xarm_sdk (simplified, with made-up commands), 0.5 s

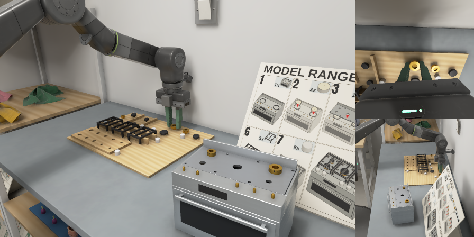R 765 -173 27, 0 0 -100, -5 -100 0, 27. Base. Camera 5 -650 393, 80 49 -36, 51 -86 -4
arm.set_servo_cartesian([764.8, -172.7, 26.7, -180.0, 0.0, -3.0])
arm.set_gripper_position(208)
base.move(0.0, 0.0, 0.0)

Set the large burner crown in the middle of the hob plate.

arm.set_servo_cartesian([757.9, -179.2, 88.4, -180.0, 0.0, -3.0])
arm.set_gripper_position(131)
base.move(-0.1, 0.0, 0.0)
